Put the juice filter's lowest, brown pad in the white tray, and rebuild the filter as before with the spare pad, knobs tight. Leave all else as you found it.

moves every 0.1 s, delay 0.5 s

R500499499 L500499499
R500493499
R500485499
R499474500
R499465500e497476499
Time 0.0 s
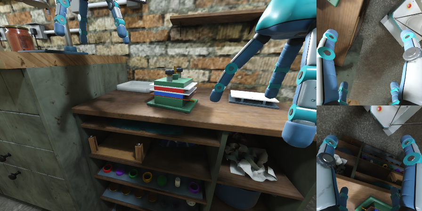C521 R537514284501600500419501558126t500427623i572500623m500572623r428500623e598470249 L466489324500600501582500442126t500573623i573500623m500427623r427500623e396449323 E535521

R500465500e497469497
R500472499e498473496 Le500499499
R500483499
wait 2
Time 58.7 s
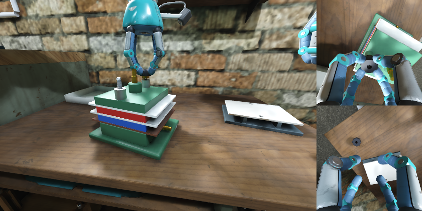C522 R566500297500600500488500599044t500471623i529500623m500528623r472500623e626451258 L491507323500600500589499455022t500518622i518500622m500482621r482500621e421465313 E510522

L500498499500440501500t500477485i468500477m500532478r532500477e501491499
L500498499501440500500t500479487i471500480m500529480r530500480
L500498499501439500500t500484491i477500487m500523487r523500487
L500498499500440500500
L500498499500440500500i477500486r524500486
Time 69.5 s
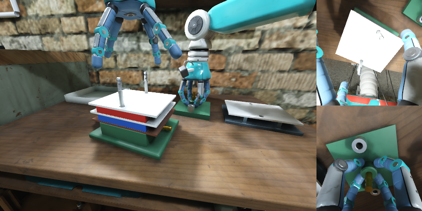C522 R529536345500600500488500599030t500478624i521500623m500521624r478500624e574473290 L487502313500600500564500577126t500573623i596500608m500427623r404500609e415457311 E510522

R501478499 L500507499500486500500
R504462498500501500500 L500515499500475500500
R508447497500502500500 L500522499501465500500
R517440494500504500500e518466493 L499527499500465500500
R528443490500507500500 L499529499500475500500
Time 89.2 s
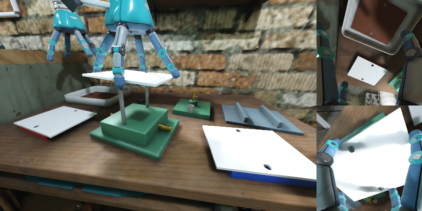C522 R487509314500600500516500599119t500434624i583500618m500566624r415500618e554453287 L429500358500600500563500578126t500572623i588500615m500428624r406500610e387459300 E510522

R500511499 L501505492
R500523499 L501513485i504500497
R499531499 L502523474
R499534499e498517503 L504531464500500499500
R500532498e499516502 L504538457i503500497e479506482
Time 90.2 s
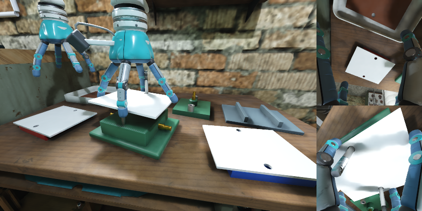C522 R487525314500600500516500599119t500434624i583500618m500566624r415500618e554461288 L430514341500600500564500577126t500572623i594500611m500428624r406500611e377461292 E510522

R500488499 L501508490i502500498
R500475500 L500501496
R500458500
R502446499t500499500i505500498m500501500r496500497 Li502500498
R510446496t500498500i507500496m500502499r493500494e509469495
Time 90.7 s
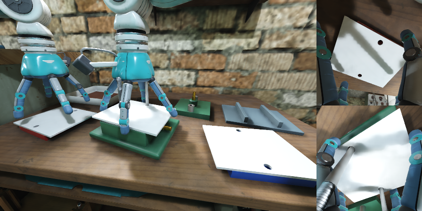C522 R487530313500600500516500599126t500431624i583500618m500570624r415500618e554464289 L432531323500600500564500577126t500572623i593500612m500428624r406500611e371465286 E510522

R519455493500498500500i508500495 Li502500498
R534470488500496500500i508500494r495500496 Li502500498
R547484484500494500500i507500495m500501499 Lr497500497
R556496482500493500500i505500496r491500492 Li503500497
R560504480500492500500e562500490
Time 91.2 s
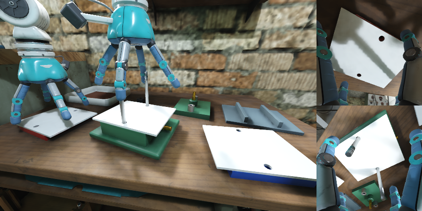C522 R489509313500600500516500599126t500429624i587500616m500571624r414500617e556452287 L432532322500600500564500577126t500572623i591500613m500428624r406500611e371465286 E510522

R561512479500492499500t500499499m500501500e561502485
R559520479499492499500 L500499499
R551532482499491500500r494500495
R543542485500491500500r497500497
R530548489500492499500r497500497
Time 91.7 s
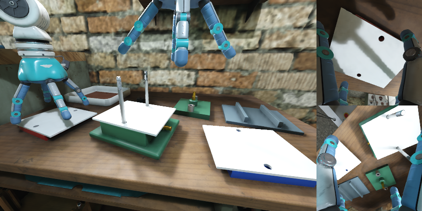C522 R515502305499600501504499600126t500428624i596500609m500572623r409500613e584447284 L432532322500600500564500577126t500572623i590500614m500428624r406500611e371465286 E510522

R517547493500494500500r497500498
R507536496500496500500
R503523498
R500511499r499500499
R499503500500500500500
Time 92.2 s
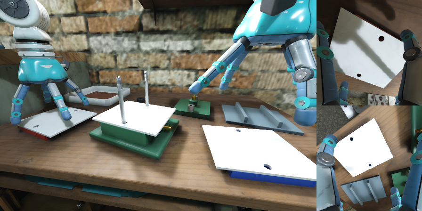C522 R539518296500600500490500600126t500427623i596500609m500573623r406500610e606454276 L432532322500600500564500577126t500572623i590500614m500428624r406500611e371466286 E510522

hold
R500498499
hold
hold
hold
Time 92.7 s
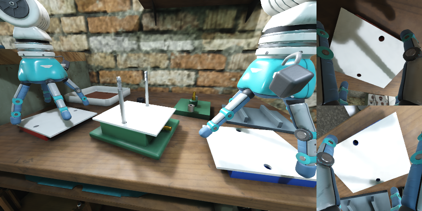C522 R542533295500600500485500599126t500427623i596500609m500573623r404500608e610465276 L432532322500600500564500577126t500572623i590500614m500428624r406500611e371466286 E510522

R500498500
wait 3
R500504499
R500511498500501500500
R500515498e498506502
R501514499t500505500m500496500
R500508499t500513500m500488500
R500504499t500513500m500488500
Rt500504501m500498500
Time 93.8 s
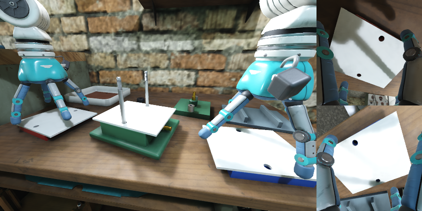C522 R542535295500600500486500599126t500427623i596500609m500573623r404500608e610466276 L432532322500600500564500577126t500572623i590500614m500428624r406500611e371466286 E510522

Rt500504503i499500501m500490504r502500502
Rt500510504i496500503m500480506r505500504
Rt500514503i494500505m500474505r505500504
R500497499t500515503m500476504r505500504
R500494499t500516502i495500504m500476503r505500504
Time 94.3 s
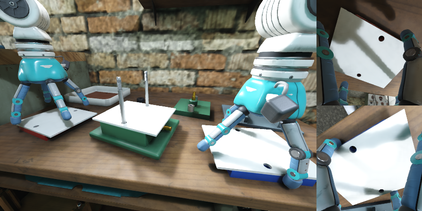C522 R542540295500600500486500599122t500434622i596500609m500569622r404500608e610468277 L432532322500600500564500577126t500572623i590500614m500428624r406500611e371466286 E510522

R500484499i495500504r505500504 Lr497500497
R498471500500501500500i494500504r506500504
R492456502m500476503r506500504
R485445505500502500500r506500503
R473445509500504500500i496500502r506500503
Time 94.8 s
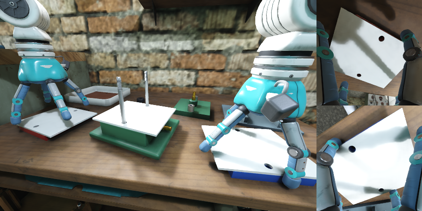C522 R542539295500600500486500599120t500433624i590500614m500566624r410500613e610467277 L432532322500600500564500577126t500572623i590500614m500428624r406500611e371466286 E510522

R462450512500505499500i495500503
R452461514500506499500i494500503r506500503e453477516
R447472516500507500500e447484516
R443482518500508500500e442492515
R441489519501508500500e438497512
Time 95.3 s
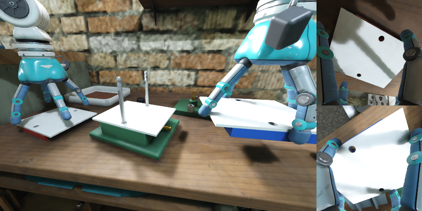C522 R536516298499600500489500599119t500434623i585500617m500566624r416500617e605455278 L432532322500600500564500577126t500572623i590500614m500428624r406500611e371466286 E510522

R441495519501508500500e439501507
R446497517501507500500e441504503
R460499513501506501500e457502499
R473499509501504501500e471503498
R487499505e485503499
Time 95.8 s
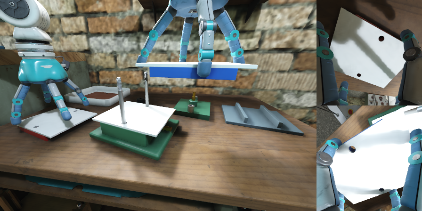C522 R507503307500600500503500600119t500434623i584500617m500566624r416500617e575448286 L432532322500600500564500577126t500572623i590500614m500428624r406500611e371466286 E510522

Re496502500
hold
hold
R500499498500502500500 L500504499
R500500498500504500500 L500511499
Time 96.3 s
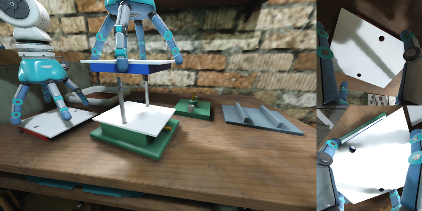C522 R487503313500600500512500599119t500434623i584500617m500566624r416500617e554450286 L432532322500600500564500577126t500572623i590500614m500428624r406500611e371466286 E510522

R500501499 L499514499
R501503499 L499513499500499500500t500496500i506500495m500504500r498500498
R500505498 L500508498t500488500m500511500
R500505499 L500503499
R500503499 Lt500496501m500502501
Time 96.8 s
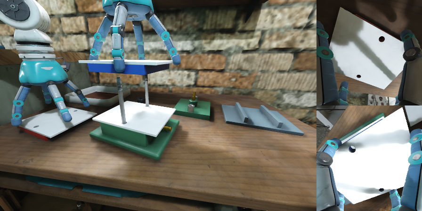C522 R487503313500600500514500599119t500434623i584500617m500566624r416500617e554450286 L432535322500600500564500577126t500572623i590500614m500428624r406500611e371467287 E510522

R500500499 Lt500495503i499500500m500512505r499500499
Lt500489504i496500503m500522506r502500501
Lt500487503i494500505m500525505r504500503
L500498499t500485502i495500504m500524503r505500503
L500495500i496500503r503500502
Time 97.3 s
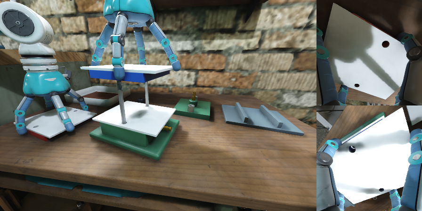C522 R488506313500600500515500599119t500434623i584500617m500566624r416500617e554452286 L432539322500600500563500577122t500567623i595500609m500431622r407500611e371469287 E510522

L498486500r501500501
L495474501t500484503
L491459502500501500500
L489446503500502500500
L488440504
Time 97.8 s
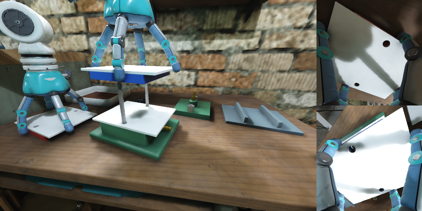C522 R488506313500600500515500599119t500434623i584500617m500566624r416500617e554452286 L432539322500600500563500577120t500567624i588500616m500434625r415500617e371468287 E510522

L488441504500501500500
L490454502
L493469501500501500500
L497484500
hold
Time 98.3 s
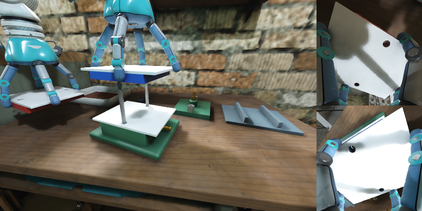C522 R488506313500600500515500599119t500434623i584500617m500566624r416500617e554452286 L428519323500600500565500576120t500567624i587500616m500434624r414500617e369462283 E510522

hold
hold
R500510499
R500522499
R500532499
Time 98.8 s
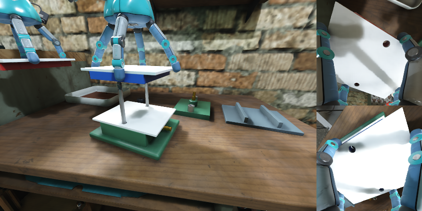C522 R488506313500600500515500599119t500434623i584500617m500566624r416500617e554452286 L424502324500600500566500575119t500567624i587500616m500434624r414500617e368455279 E510522

R500534499e500516503
R500532498e498516503
R500525498t500512502i496500502m500482503r504500502e499513502
R500515499t500504501i499500501m500494501r501500501
R500505499t500499500i500500501m500501500r501500500
R500500499t500498500i499500500m500502500r501500500
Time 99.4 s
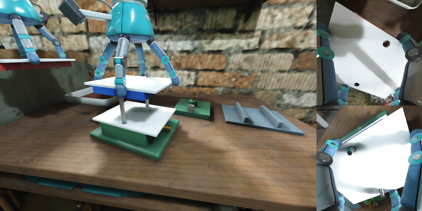C522 R488517313500600500515500599119t500434623i584500617m500566624r416500617e554458288 L424502324500600500566500575119t500567624i587500616m500434624r414500617e368455279 E510522

R500497499t500497501m500502501
R500489499i494500503m500501501
R500479499i500500499r501500501
R501466500i502500498
R502458501t500499500i507500495m500501500r496500498 L501498499
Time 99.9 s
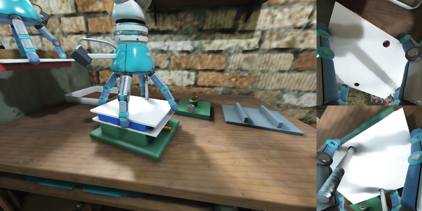C522 R487527313500600500515500599123t500432623i586500617m500568624r416500617e554462288 L424502324500600500566500575119t500567624i587500616m500434624r414500617e368455279 E510522

R508464505500499500500t500498499i511500492m500502499r491500495 L510498497
R515476511500498500500i511500492r490500493 L521498495
R528488522500496500500i510500493r492500494 L538498493e518499522
R538495530500494500500e524500502 L552498491e528498531
R546501535500492500500m500501500e527504502 L561498488
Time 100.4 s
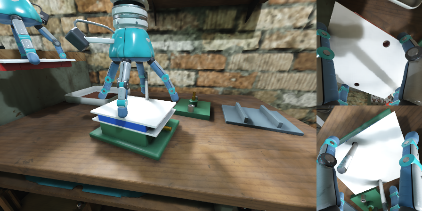C522 R488517314500600500515500599126t500429624i580500621m500570624r416500617e555456287 L424502324500600500566500576119t500567624i587500616m500434624r414500617e368455279 E510522

R548503537500492500500i503500497e524506502 L563498487
R548507536500492499500i503500497r499500499 L563498487
R547512535500491499500i503500497 L563498488
R541520530500491500500i507500494 L560498488
R532525524501493500500 L556498489
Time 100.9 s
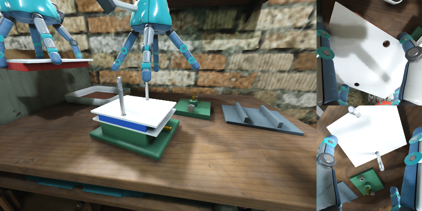C522 R502508324500600500508500600126t500428623i590500614m500572623r405500610e565454288 L443502321500600500566500576119t500567624i587500616m500434624r414500617e380455293 E510522

R519524514501495500500 L543498491
R507519506i502500498 L529498493
R500509501500498500500 L513498496
hold
hold
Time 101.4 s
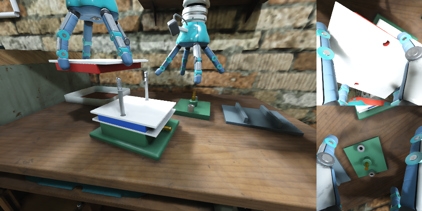C522 R526516343500600499492501600126t500427623i593500612m500573623r404500609e574462289 L476502314499600500566501575119t500567624i587500616m500434624r414500617e408455308 E510522

hold
hold
hold
Ri497500503r503500503
Ri489500508r510500508
